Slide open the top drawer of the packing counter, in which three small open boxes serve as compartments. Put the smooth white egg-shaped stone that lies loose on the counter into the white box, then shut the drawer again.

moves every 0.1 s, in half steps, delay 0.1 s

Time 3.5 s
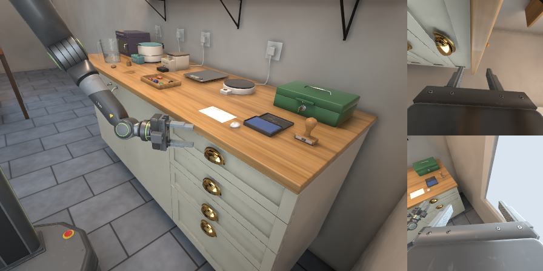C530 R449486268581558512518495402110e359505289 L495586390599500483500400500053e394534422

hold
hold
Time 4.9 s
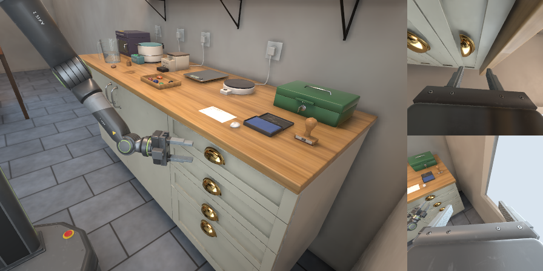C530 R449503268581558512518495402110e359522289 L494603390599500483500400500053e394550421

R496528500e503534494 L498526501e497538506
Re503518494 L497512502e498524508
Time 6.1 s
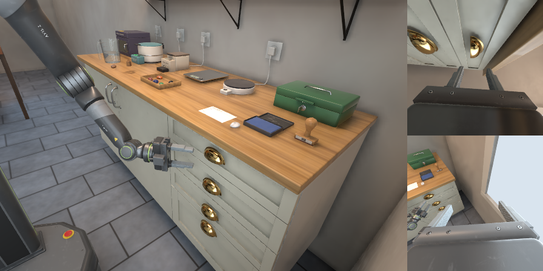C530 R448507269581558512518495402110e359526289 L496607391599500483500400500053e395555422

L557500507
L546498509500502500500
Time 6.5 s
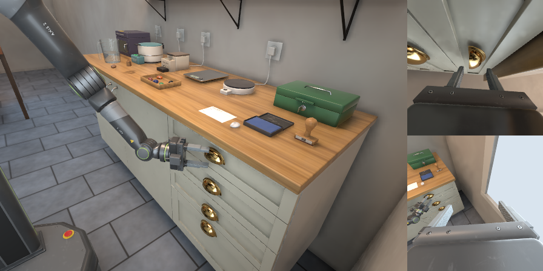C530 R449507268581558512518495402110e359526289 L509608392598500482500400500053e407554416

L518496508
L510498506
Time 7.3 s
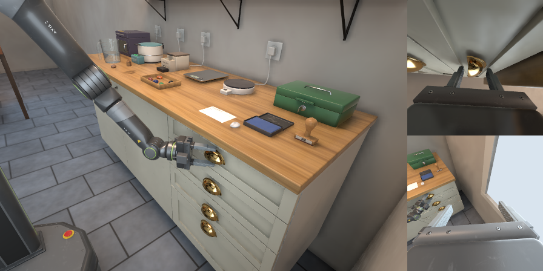C530 R449507269581558512518495402110e359527289 L513608394598500481500400500053e411553414

hold
L498496501500500500460
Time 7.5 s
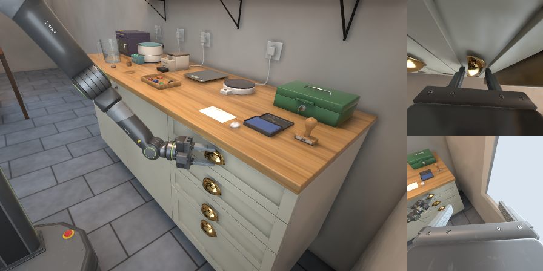C530 R449507268581558512518495402110e359527289 L513608394598500481500400500041e411553414

hold
hold
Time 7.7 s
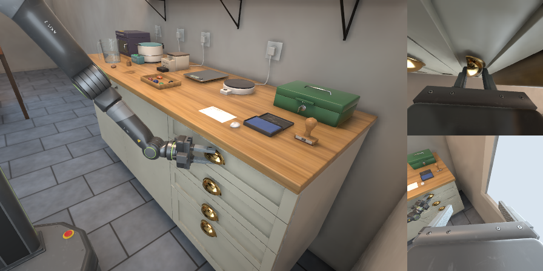C530 R449507268581558512518495402110e359527289 L513607394598500481500400500033e411553414

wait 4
L485500490
L471500477
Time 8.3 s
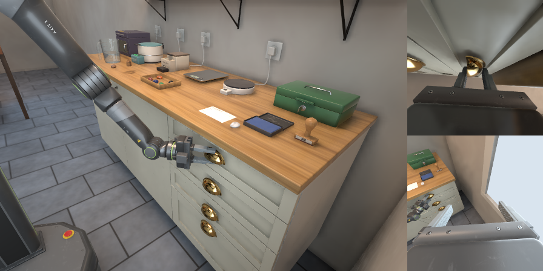C530 R449507268581558512518495402110e359526289 L513607394598500481500400500034e411553414

L457500464
L439500452
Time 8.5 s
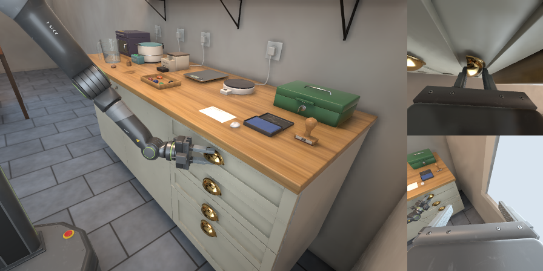C530 R450507270580558512518495402110e359527289 L512607392598500482500400500034e408554416

L420500435
L414500427
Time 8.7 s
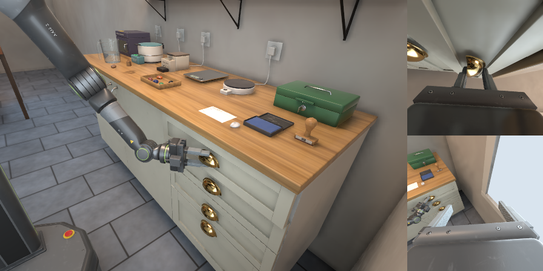C530 R448507268581558512518495402110e359527288 L504607385598500482500400500034e401556416

L417500429
L425500434
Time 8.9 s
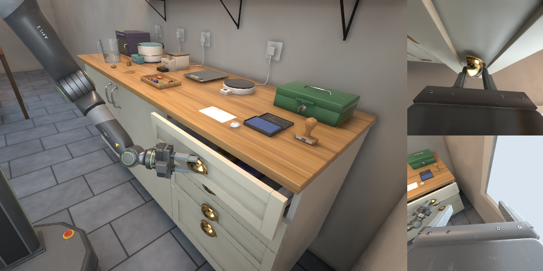C530 R447507267581558512518495402110e359527288 L496607379598500482500400500034e397557416

R503498505 L425500434
L421500432
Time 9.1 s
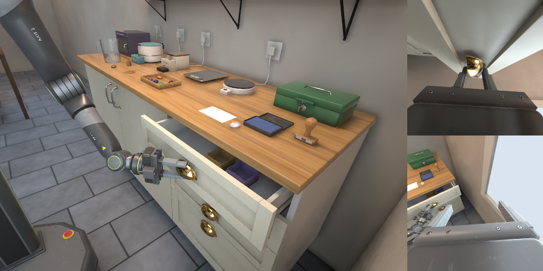C530 R449507268581558512518495402110e359527288 L488607372598500482500400500034e390559414

L417500429
L416500428
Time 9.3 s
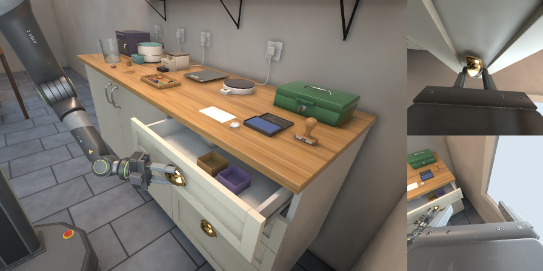C530 R449507269581558512518495402110e359526288 L480607365598500482500400500034e384560411

R496498500 L417500429
L418500431
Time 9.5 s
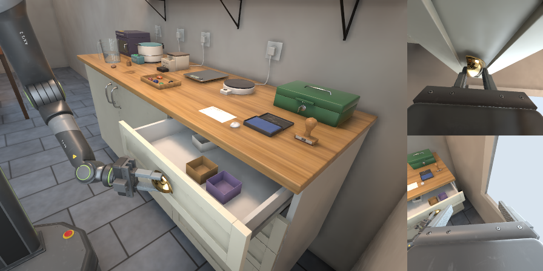C530 R448507268581558512518495402110e359526288 L469607356598500482500400500034e373562405

L423500435
L429500439
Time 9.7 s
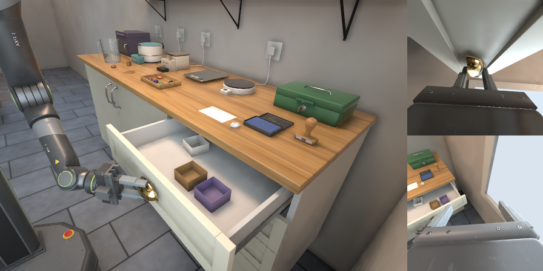C530 R449507268581558512518495402110e359526289 L463607351598499482499400500034e370562402

L438500445
L447500454
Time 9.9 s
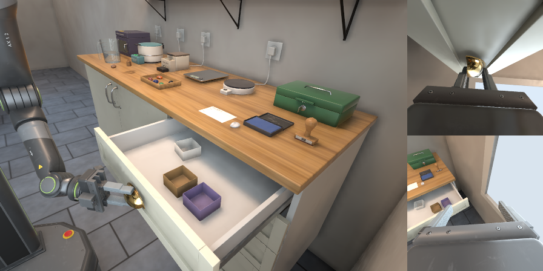C530 R449507268581558512518495402110e359526289 L456607344598499482499400500034e364562397

L461500467
L471500477
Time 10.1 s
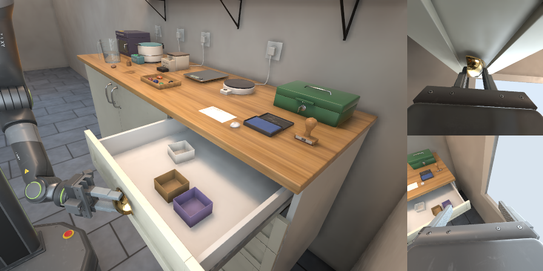C530 R449507268581558512518495402110e359526289 L450607339598499482499400500034e359561392

L483500486
hold
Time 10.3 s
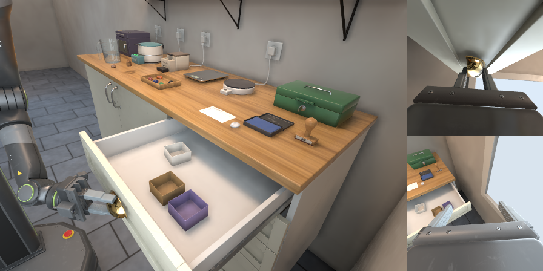C530 R449507268581558512518495402110e359526289 L448607338598499482499400500034e358561392

R496500500
hold
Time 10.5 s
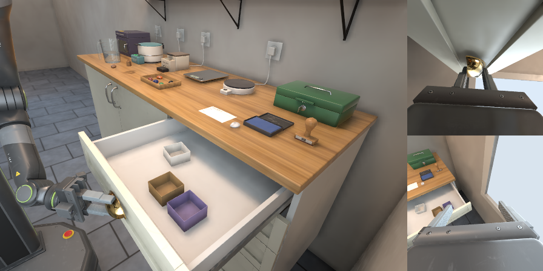C530 R449507269581558512518495402110e359526289 L448607338598499482499400500034e358561391

L497498499500500500500
hold
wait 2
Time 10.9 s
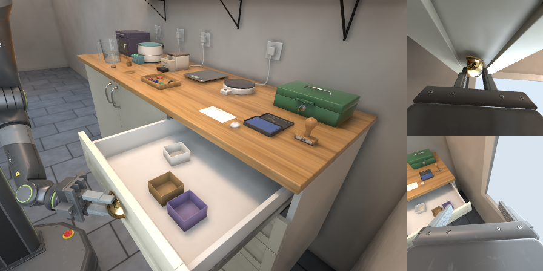C530 R449507268581558512518495402110e359526289 L448607338598499482499400500034e358561391

hold
hold
hold
hold
L497498499500500500521
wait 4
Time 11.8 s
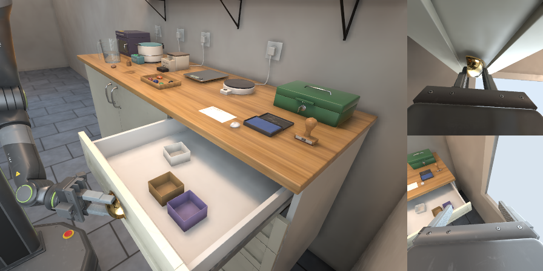C530 R449507268581558512518495402110e359526289 L448608338598499482499400500037e358561391

L498498501
hold
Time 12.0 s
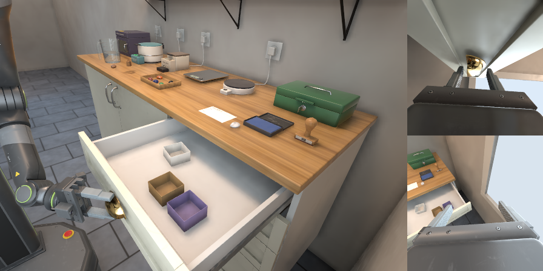C530 R448507268581558512518495402110e359526289 L448608337598500482499400500055e358561391

L493498483500510500500
L484498451500528500500
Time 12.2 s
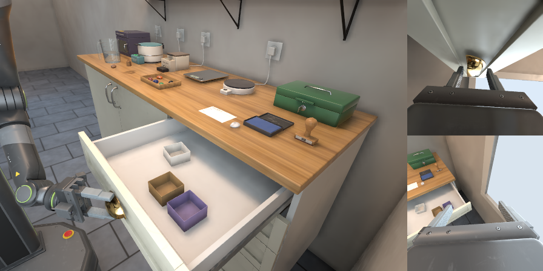C530 R448507268581558512518495402110e359526289 L448607337598500481499400500055e358561391

L491484439501530497500
L512458443504518491500
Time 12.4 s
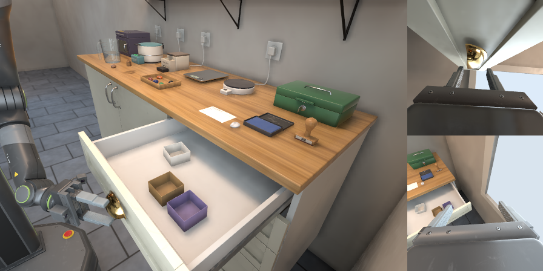C530 R448507268581558512518495402110e359526289 L446606329595499467499400499055e358561391

L534428454506506485500
L553406464507494480500
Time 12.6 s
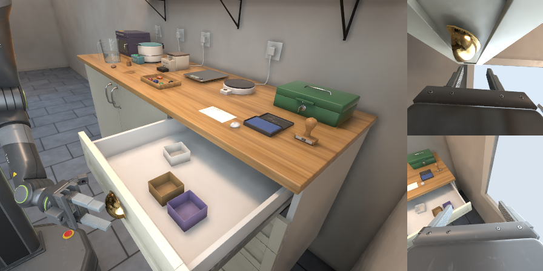C530 R449507268581558512518495402110e359526289 L450599324594495465493400497055e359561390

L564396478511486478500
L566394495514484481500
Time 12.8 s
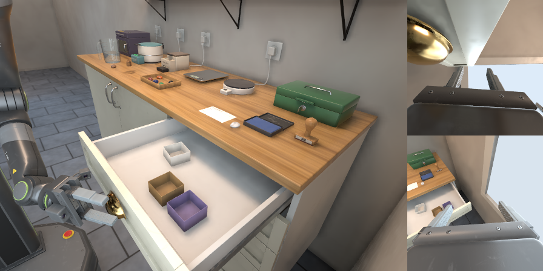C530 R449507268581558512518495402110e359526289 L458587321595488470485401493055e362562388

L568400515518482483500
L497498502500500500500
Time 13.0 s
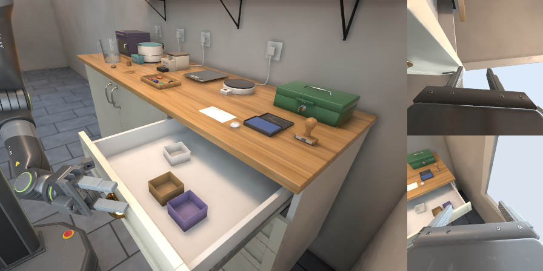C530 R449507268581558512518495402110e359526289 L461583321595487472483402489055e363562388

L502494499
hold
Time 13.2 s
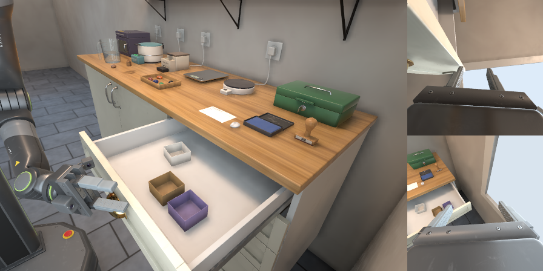C530 R448507268581558512518495402110e359526289 L461582321595487472483402489055e363562388

hold
hold
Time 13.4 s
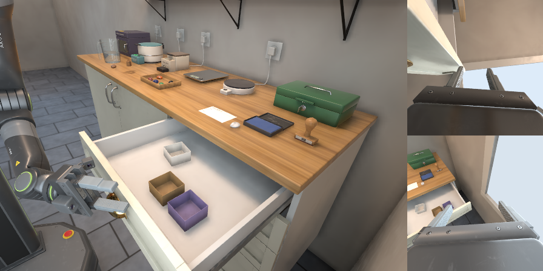C530 R449507268581558512518495402110e359526289 L461582321595486472483402489055e364562388

L497494499
L501472497506500503500
L505450497515500506500
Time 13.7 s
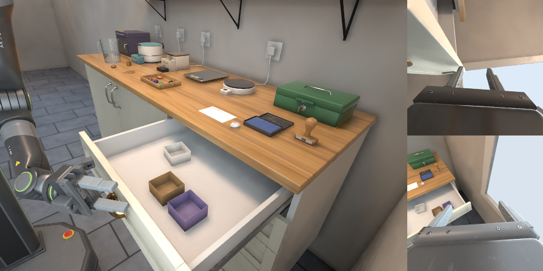C530 R449507268581558512518495402110e359526289 L461582321595486472483402489055e364562387

L512440505521498509500
L520444516526498510500
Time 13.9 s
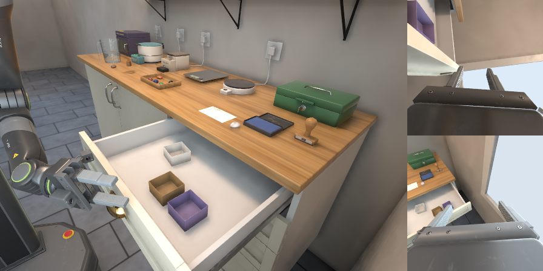C530 R449507268581558512518495402110e359526289 L462576320595490471485402484055e362562388

L528454530529498511500
L535466542531498510500
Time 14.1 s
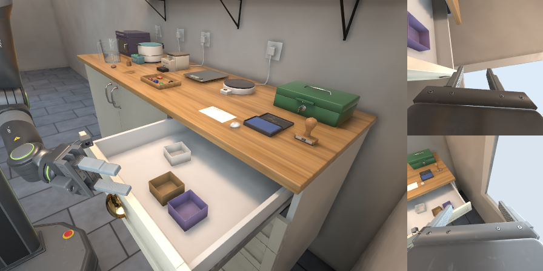C530 R448507268581558512518495402110e359527289 L465570322596497472490404474055e361562390

L539472549535498513500
L546474559538498515500
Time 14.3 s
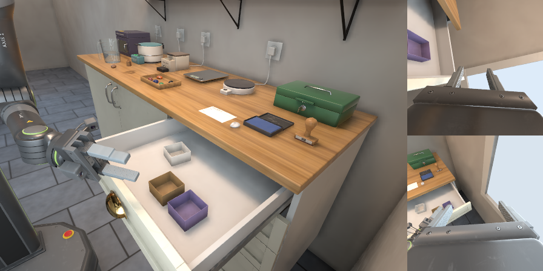C530 R448507268581558512518495402110e359527289 L470565328596506473495408460055e367562397

L550476566539498517500
L550484570542498518500
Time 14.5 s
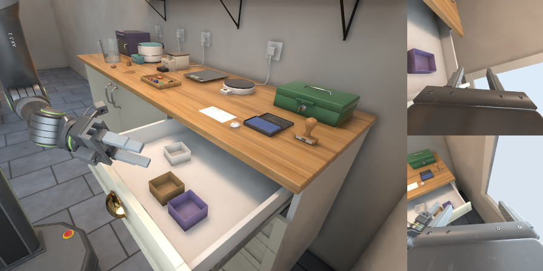C530 R449507268581558512518495402110e359527289 L474563333596514475499413450055e372562400

L553492576542498518500
L558498584539496517500
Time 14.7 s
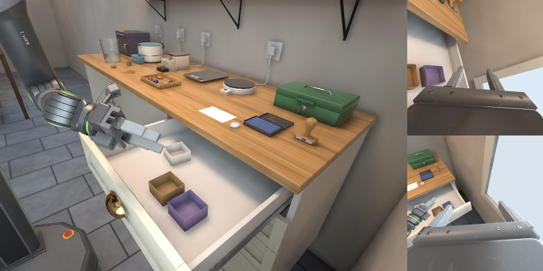C530 R449507268581558512518495402110e359527289 L482561343594527480507425434055e388559413

L559504591539496517500
L560510595541498516500
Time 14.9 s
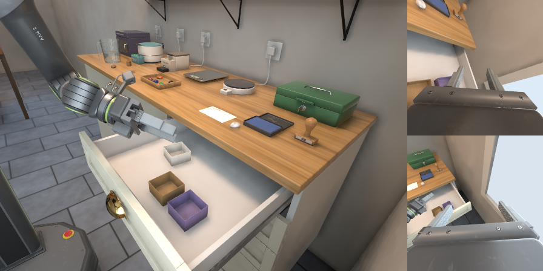C530 R449507268581558512518495402110e359527289 L487561351593533484511434426055e395557418

L561512597541498516500
L562512598538496515500
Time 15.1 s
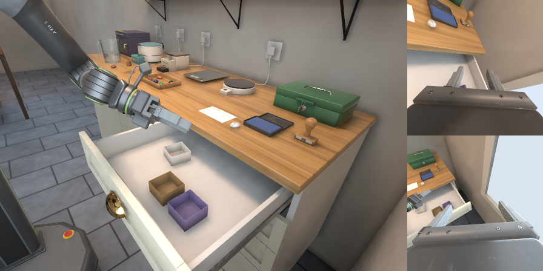C530 R449507268581558512518495402110e359527289 L496563364590543492516451414055e410545432

L559512598538496515500
L559510598538496515500
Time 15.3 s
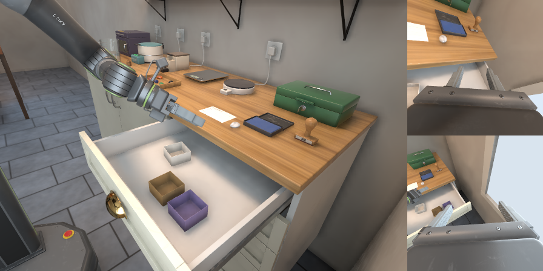C530 R449507269581558512518495402110e359527289 L504565375587549500520465408055e418536438

L555508591536496515500
L547506577530498513500
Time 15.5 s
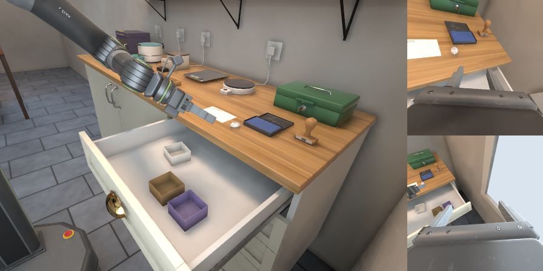C530 R449507268581558512518495402110e359527289 L509566383585552507522476405055e421533440

L537504562525498511500
L525502545518498508500
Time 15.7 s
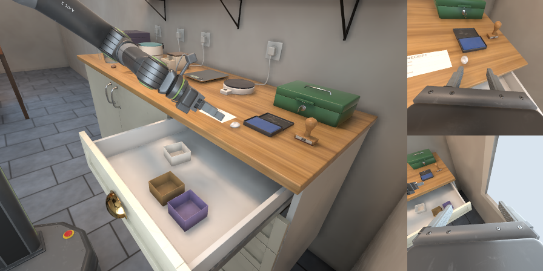C530 R449507268581558512518495402110e359527289 L515567392582556514524489404055e425527442

L514500529511500503500
L504498511505500502500
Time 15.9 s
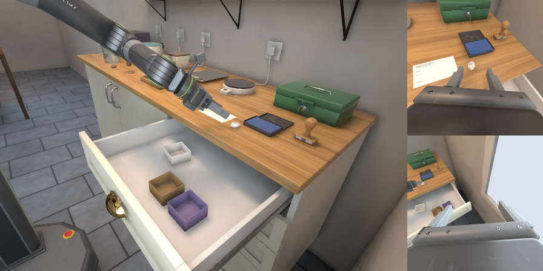C530 R449507268581558512518495402110e359527289 L518567397580557519525498403055e428524442

hold
hold
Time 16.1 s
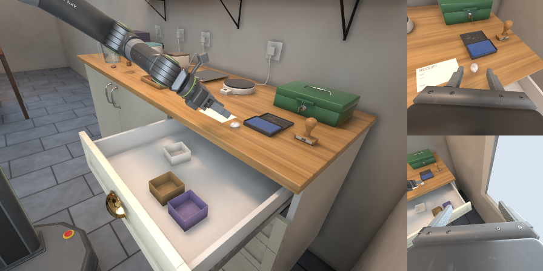C530 R449507268581558512518495402110e359527289 L519567399579558520525500403055e428524443

L513514507
L530528513
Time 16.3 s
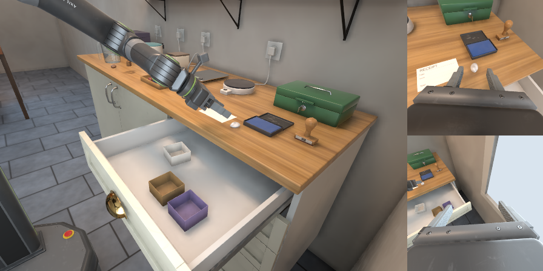C530 R448507268581558512518495402110e359527289 L520568399579558520525500403055e428525442

L533532514
L527530512499500498497
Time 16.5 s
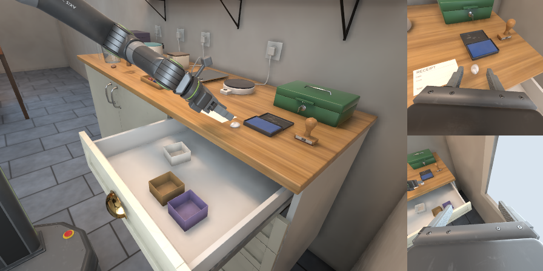C530 R448507268581558512518495402110e359527289 L523571400579558521525500403055e428526440

L520526507499500498497
L515522506
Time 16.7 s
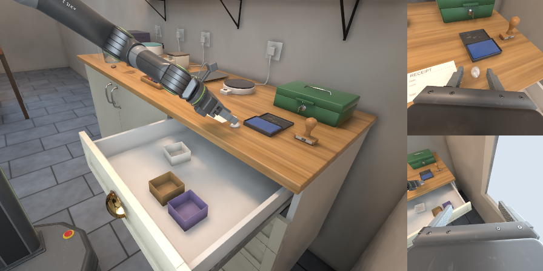C530 R449507268581558512518495402110e359527289 L526575402579557520525500403055e429528438

L514518504
L512518505
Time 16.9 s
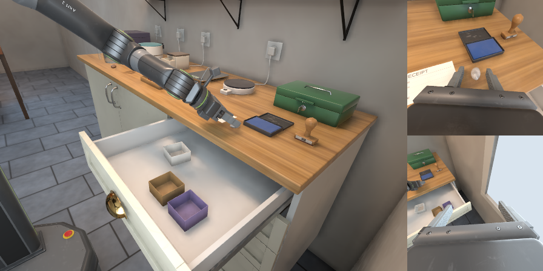C530 R449507268581558512518495402110e359527289 L529577402579557520525500403052e429529436

hold
L498500501
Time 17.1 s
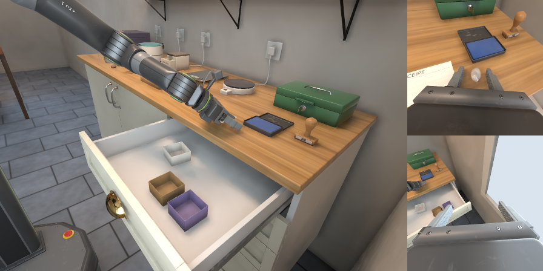C530 R448507268581558512518495402110e359527289 L530580403579557520525500403052e429531434

hold
L498498501500500500460
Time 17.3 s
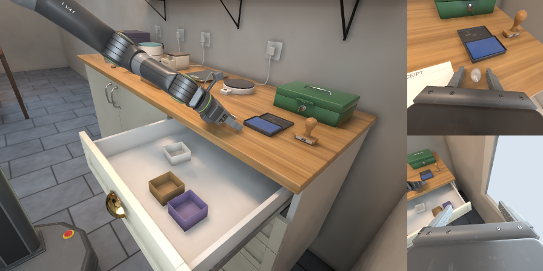C530 R448507268581558512518495402110e359527289 L531580403580557520525500403052e429531434

L498498501500500500460
L498498501500500500460
hold
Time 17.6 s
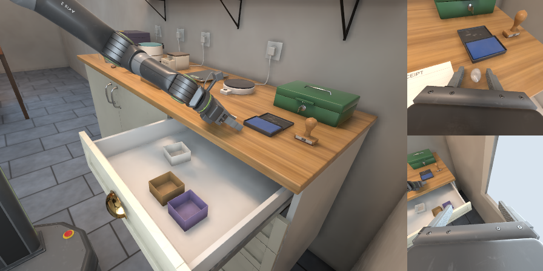C530 R448507268581558512518495402110e359527289 L531580403579557520525500403051e429531434

L497498499500500500460
L497498499500500500470
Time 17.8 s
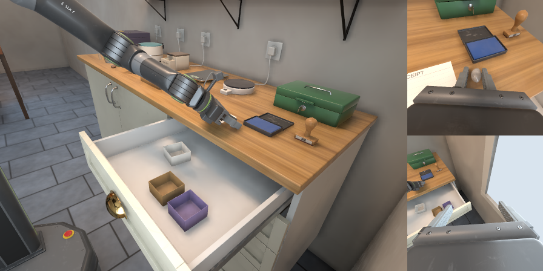C530 R449507269581558512518495402110e359527289 L530580403579557521525500403023e429531434

hold
L497498499
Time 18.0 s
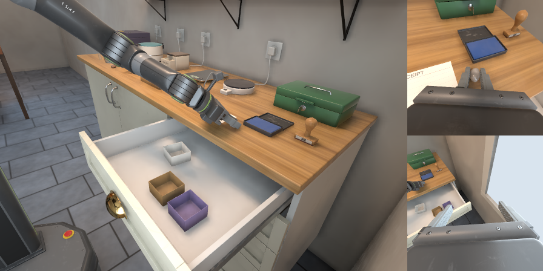C530 R449507268581558512518495402110e359527289 L531580403579557521525500403023e429531434

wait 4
L481472499
L463446500498498501500
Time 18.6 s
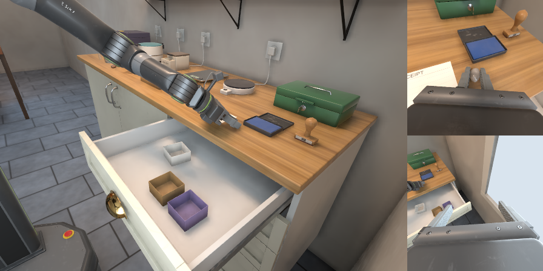C530 R449507268581558512518495402110e359527289 L531580403579557521525500403023e429531434

L447440500498496501500
L431450499499492503500
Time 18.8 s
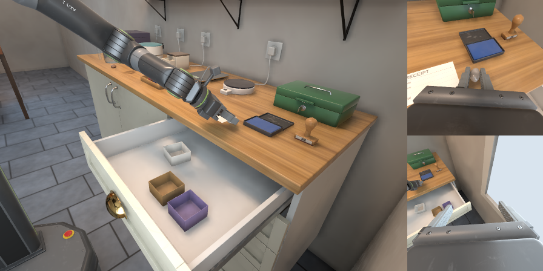C530 R449507268581558512518495402110e359527289 L526573402579558521526500403023e428525441

L410472499500488504500
L392494498498484505500
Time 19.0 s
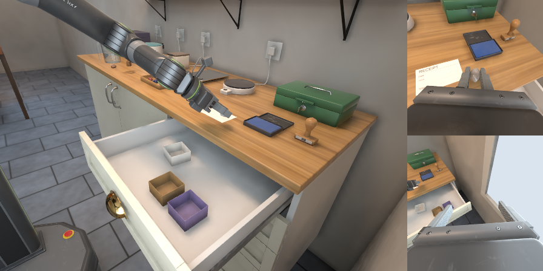C530 R448507269581558512518495402110e359527289 L517569402577559523529500404023e426523445

L387508499498484505500
L393518500498484505500
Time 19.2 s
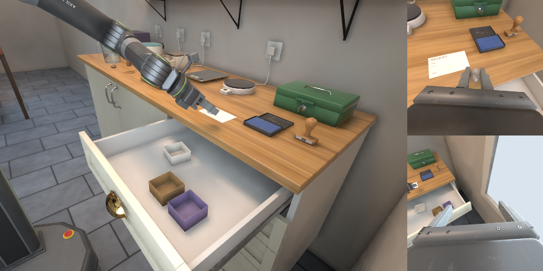C530 R449507268581558512518495402110e359527289 L505569402575561527535500406023e421525447

L409532500497486504500
L427544500497490504500
